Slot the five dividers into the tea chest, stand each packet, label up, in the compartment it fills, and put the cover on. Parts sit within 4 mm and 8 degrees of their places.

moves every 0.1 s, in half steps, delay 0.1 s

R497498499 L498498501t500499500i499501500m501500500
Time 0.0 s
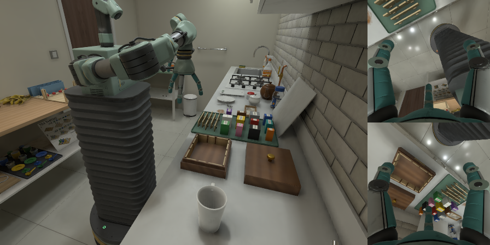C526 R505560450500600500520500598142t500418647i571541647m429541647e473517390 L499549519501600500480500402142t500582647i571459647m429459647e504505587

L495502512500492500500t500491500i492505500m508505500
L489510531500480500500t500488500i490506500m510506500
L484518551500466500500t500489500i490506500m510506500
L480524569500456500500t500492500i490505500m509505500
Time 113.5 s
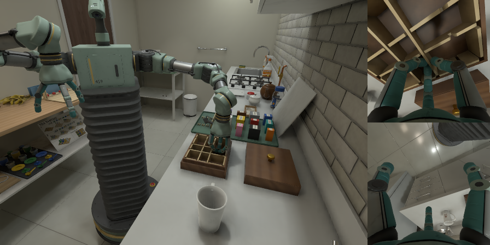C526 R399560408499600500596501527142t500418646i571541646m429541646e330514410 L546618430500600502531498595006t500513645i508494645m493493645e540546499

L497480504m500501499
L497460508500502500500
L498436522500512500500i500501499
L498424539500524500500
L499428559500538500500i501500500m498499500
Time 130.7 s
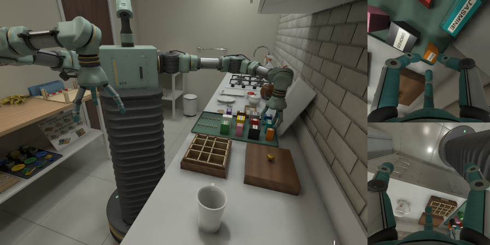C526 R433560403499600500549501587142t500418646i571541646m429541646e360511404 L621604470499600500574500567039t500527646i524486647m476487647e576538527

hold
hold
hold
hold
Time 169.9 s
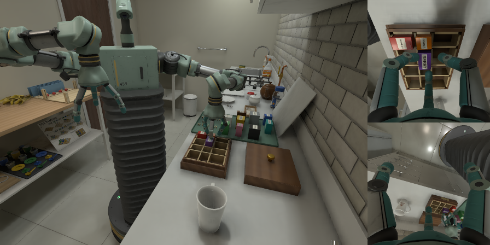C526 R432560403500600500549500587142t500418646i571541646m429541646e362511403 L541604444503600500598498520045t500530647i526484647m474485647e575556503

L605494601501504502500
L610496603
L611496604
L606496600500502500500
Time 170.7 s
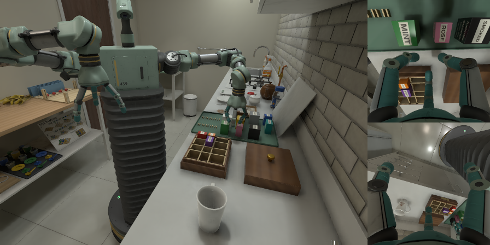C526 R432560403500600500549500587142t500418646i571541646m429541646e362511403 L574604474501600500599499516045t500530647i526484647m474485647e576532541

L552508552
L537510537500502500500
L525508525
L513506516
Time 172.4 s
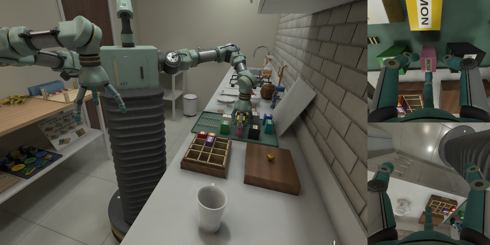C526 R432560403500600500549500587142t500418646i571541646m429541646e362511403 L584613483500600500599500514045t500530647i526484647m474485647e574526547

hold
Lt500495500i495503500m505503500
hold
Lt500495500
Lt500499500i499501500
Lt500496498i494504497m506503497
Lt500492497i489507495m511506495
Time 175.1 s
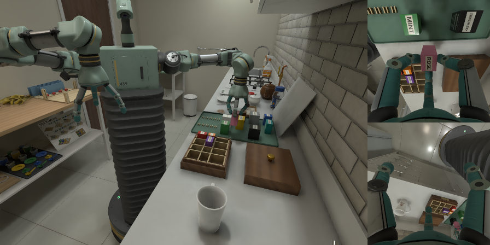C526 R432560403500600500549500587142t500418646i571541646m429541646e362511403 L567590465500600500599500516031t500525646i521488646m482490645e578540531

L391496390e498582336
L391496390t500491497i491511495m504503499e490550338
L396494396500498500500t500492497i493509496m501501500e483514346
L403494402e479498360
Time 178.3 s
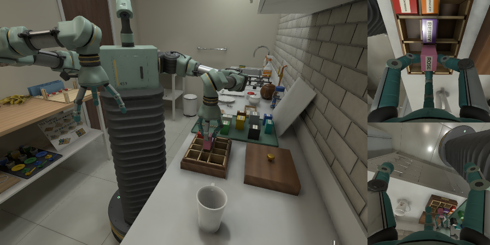C526 R432560403500600500549500587142t500418646i571541646m429541646e362511403 L532599428502600502598498521032t500526646i521488646m481490646e571552484

L498514501
L498512501
L496512502
L496512502
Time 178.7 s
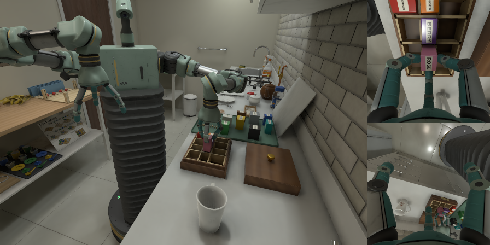C526 R432560403500600500549500587142t500418646i571541646m429541646e362511403 L532602428502600502598498521032t500526646i521488646m481490646e570554484

L497514504
L499514503
L499514503
L498512501
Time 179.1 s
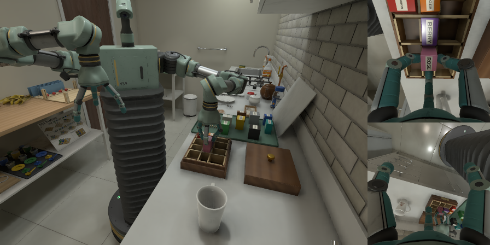C526 R432560403500600500549500587142t500418646i571541646m429541646e362511403 L532604428502600502598498521032t500526646i521488646m481490646e570555484

L498512501
L496512502
L496514502
L496514502
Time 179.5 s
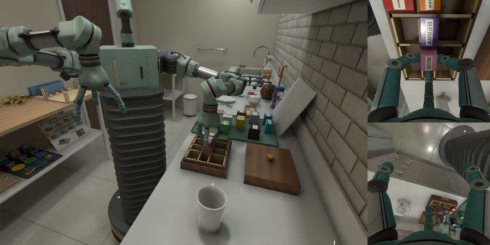C526 R432560403500600500549500587142t500418646i571541646m429541646e362511403 L532607428502600502598498521032t500526646i521488646m481490646e570557485

L498514501
L498512501
L499512503
L497512504
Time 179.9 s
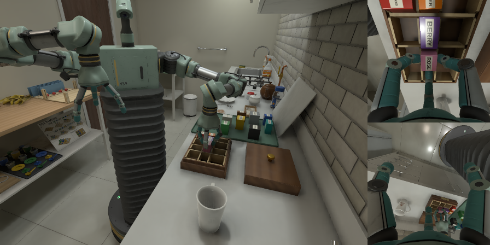C526 R432560403500600500549500587142t500418646i571541646m429541646e362511403 L532609428501600502598498521032t500526646i521488646m481490646e570558485

L497514504
L498510501
L498506501
hold
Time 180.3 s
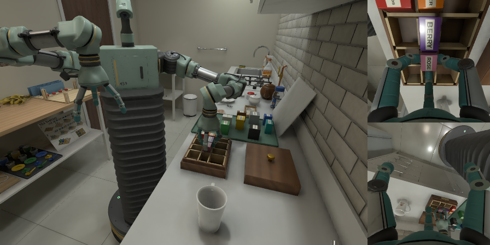C526 R432560403500600500549500587142t500418646i571541646m429541646e362511403 L532612428502600502598498521032t500526646i521488646m481490646e570559485

hold
Lt500493498i495507498m501501500
Lt500498499i498502499m500501500
Lt500501500i501500500m499500500
Lt500502500i502499500m498499500
Lt500503500i503499500m497498500
Lm497498500
Lt500502500i502499500
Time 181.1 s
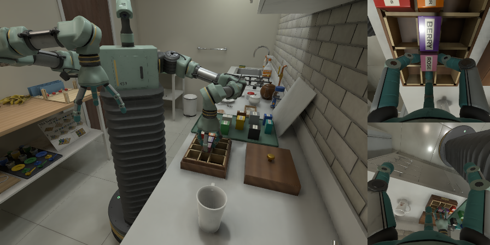C526 R432560403500600500549500587142t500418646i571541646m429541646e362511403 L532612428502600502598498521037t500528646i523486646m479489646e570560485

Lm497498500
Li501499500m497498500
Li501499500m497498501
Lm498498501
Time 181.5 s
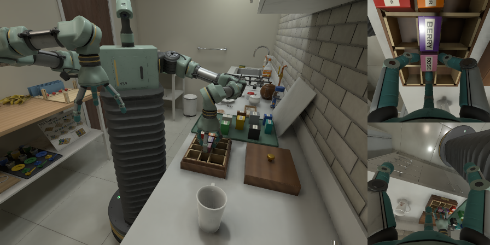C526 R432560403500600500549500587142t500418646i571541646m429541646e362511403 L532612428502600502598498521042t500530646i525485646m475487646e569560485

Li501500500
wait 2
L499480503t500504500i503498500m496498500
L502464508
L508450523498504501500m497498500
L517446541498508501500
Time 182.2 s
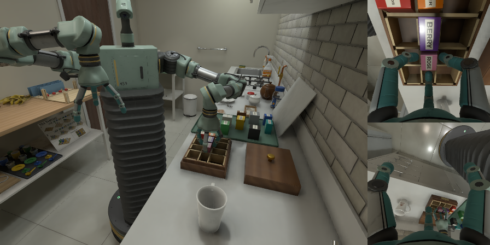C526 R432560403500600500549500587142t500418646i571541646m429541646e362511403 L532611428501600502598498521049t500533646i528484646m472484647e570559485

L530458570500514500500
L542472593500518500500
L553486614500520500500
L560494627498522501500
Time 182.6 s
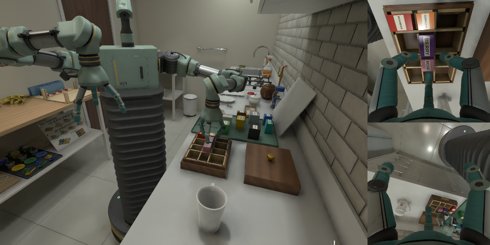C526 R432560403500600500549500587142t500418646i571541646m429541646e362511403 L536604436502600502599498515052t500534646i529483646m471483647e574554494

L562498632498522501500
L563498634498522501500
L562498635501520502500
L562496635501520502500
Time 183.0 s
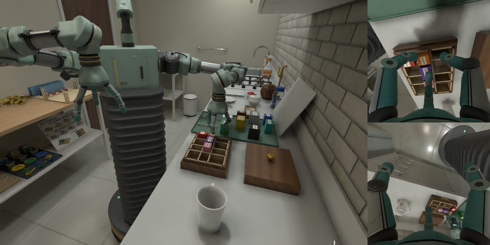C526 R432560403500600500549500587142t500418646i571541646m429541646e362511403 L546604456501600500600499503052t500534646i529483646m471483647e578547518

L562496635500522500500
L563496634500522500500
L563496634500522500500
L562496632498522501500e441408624
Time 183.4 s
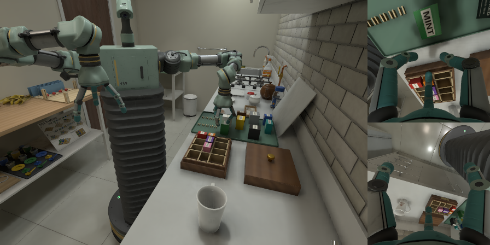C526 R432560403500600500549500587142t500418646i571541646m429541646e362511403 L556604476501600501600499491052t500534646i529483646m471483647e576532543

L559496625498520501500
L554496616498520501500
L548496604498520501500
L541498591500520500500
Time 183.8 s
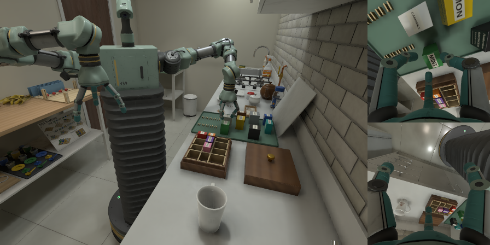C526 R432560403500600500549500587142t500418646i571541646m429541646e362511403 L566604496500600500598500480052t500534646i529483646m471483647e566518561

L534504575499518498500
L526510559499514498500
L518512543
L510510528
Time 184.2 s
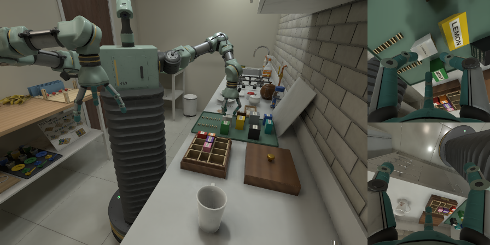C526 R432560403500600500549500587142t500418646i571541646m429541646e362511403 L572604509500600500595500470052t500534646i529483646m471483647e559512570

L505506518
hold
hold
L498500501
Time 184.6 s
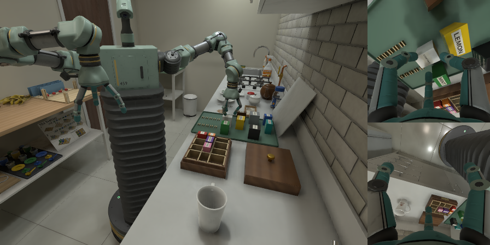C526 R432560403500600500549500587142t500418646i571541646m429541646e362511403 L574606512500600499595500469052t500534646i529483646m471483647e558511571

hold
hold
hold
hold
L496512500500502500500
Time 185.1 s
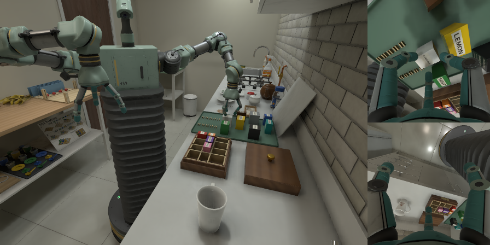C526 R432560403500600500549500587142t500418646i571541646m429541646e362511403 L574607512500600499595500469052t500534646i529483646m471483647e558511571

L495526498
L495534498501504502500
L497532499
L498522501
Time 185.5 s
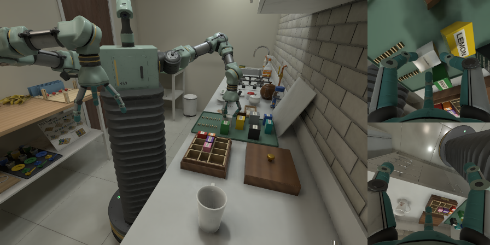C526 R432560403500600500549500587142t500418646i571541646m429541646e362511403 L574610512500600500595500467052t500534646i529483646m471483647e559513570

hold
hold
hold
hold
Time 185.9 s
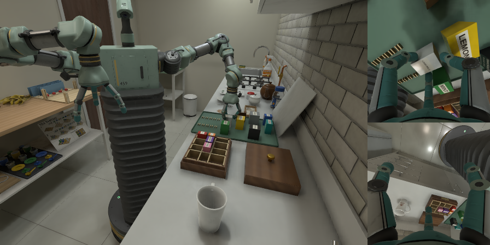C526 R432560403500600500549500587142t500418646i571541646m429541646e362511403 L574613512499600500594501467052t500534646i529483646m471483647e561514569

hold
Lt500496500i496502500m505503500
hold
Lt500496500i496502500
Lt500496500i499501500m502501500
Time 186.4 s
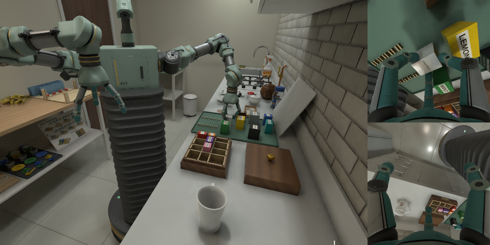C526 R432560403500600500549500587142t500418646i571541646m429541646e362511403 L574613512499600500594501467045t500531647i527484647m474485647e561514569

Lt500498500i497502499m504502499
Lt500494498i491505497m510505496
Lt500491497i486508495m515508494
Lt500490496i485508494m514508494
hold
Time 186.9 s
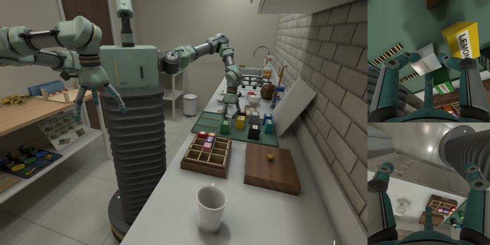C526 R432560403500600500549500587142t500418646i571541646m429541646e362511403 L574613512499600500594501467041t500529646i526486646m476486646e561514569

hold
L496482502
L498462501e491494509
L497428499
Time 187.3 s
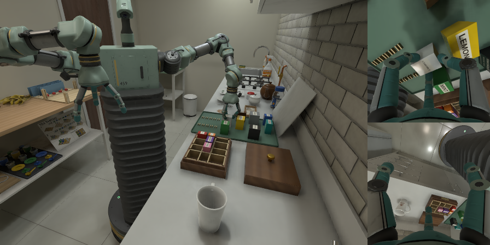C526 R432560403500600500549500587142t500418646i571541646m429541646e362511403 L574612512499600500594501467041t500529646i525486646m475486646e561514569

L495402496
L490390481
L484396461
L475418430
